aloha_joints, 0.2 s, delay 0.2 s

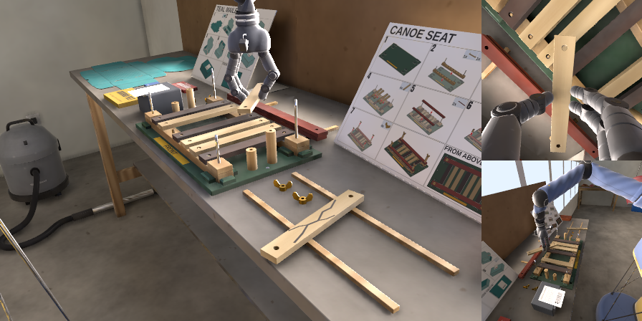R joints 113 16 -116 92 -70 20 30, 811 -10 916, 1 0 -100, -71 70 -1, 28, tips 0 -26 176, 15 25 178, -15 25 178. Torso joints 594. Base. Camera 256 -958 1244, 42 80 -43, 86 -50 -8
[1.965, 0.286, -2.021, 1.613, -1.223, 0.350, 0.516, 0.19, 0.000, -0.026, 0.176, 0.015, 0.025, 0.178, -0.015, 0.025, 0.178, 0.594, 0.000, 0.000, 0.000]

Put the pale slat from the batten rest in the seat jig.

[1.984, 0.356, -1.986, 1.840, -1.219, 0.308, 1.099, 0.09, 0.000, -0.011, 0.171, 0.015, 0.013, 0.174, -0.015, 0.012, 0.174, 0.593, 0.000, 0.000, 0.000]
